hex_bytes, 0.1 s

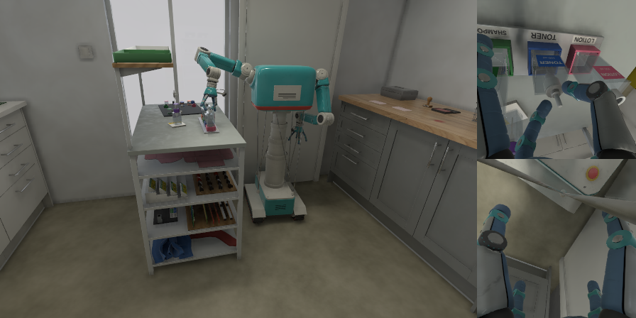R 521 776 2092, 0 100 -1, 8 1 100, 126, tips 0 -73 123, 72 0 123, 0 72 123, -72 0 123. L -172 389 1553, -13 93 -34, 92 -1 -38, 22, tips 0 18 123, 87 0 115, 0 -17 123, -91 0 113. Base. Camera 1356, 1 42 91, 100 -2 0

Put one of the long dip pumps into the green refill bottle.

800800800800800800000800800800800800800800800800800800800800800800800800800CFF800800800800800800800800800800800800800800800
